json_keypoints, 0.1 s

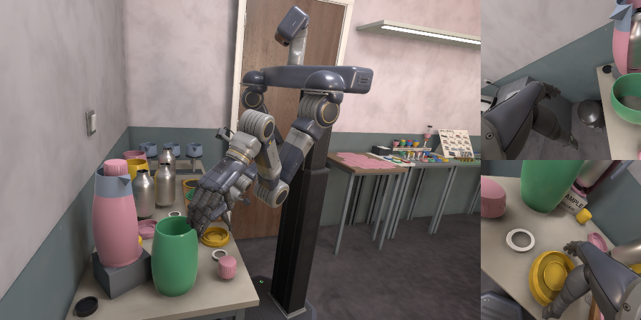R 314 -21 30, 0 0 -100, 100 0 0, 96, tips 15 -22 118, 21 116 119, 4 117 120, -12 117 116, -28 112 97. L 481 320 331, -1 0 -100, -96 -27 1, 96, tips 15 12 123, 21 -106 124, 4 -106 125, -13 -107 122, -28 -104 102. Base. Camera 701 831 635, -47 -84 -29, -88 47 8
{"right": {"points": [314.2, -20.8, 150.5, 256.0, -20.6, 30.5, 372.0, -20.7, 30.4], "thumb": [14.8, -22.1, 117.7], "index": [20.9, 116.0, 118.6], "middle": [3.6, 116.5, 119.8], "ring": [-12.1, 116.6, 115.8], "little": [-27.9, 112.3, 96.6]}, "left": {"points": [481.6, 320.4, 451.3, 425.1, 304.6, 331.7, 536.9, 335.4, 331.0], "thumb": [15.1, 12.0, 123.1], "index": [21.1, -105.7, 124.2], "middle": [4.0, -106.2, 125.3], "ring": [-12.5, -106.9, 121.5], "little": [-28.1, -104.4, 102.2]}, "base": [0.0, 0.0, 0.000]}

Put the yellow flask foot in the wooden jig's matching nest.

{"right": {"points": [314.2, -20.8, 147.0, 256.0, -20.6, 27.1, 372.0, -20.8, 27.0], "thumb": [14.7, -22.3, 117.6], "index": [20.9, 116.2, 118.8], "middle": [3.7, 116.5, 119.7], "ring": [-12.0, 116.7, 115.7], "little": [-28.1, 113.9, 95.8]}, "left": {"points": [481.6, 320.5, 451.2, 425.1, 304.7, 331.5, 536.9, 335.6, 330.9]}}
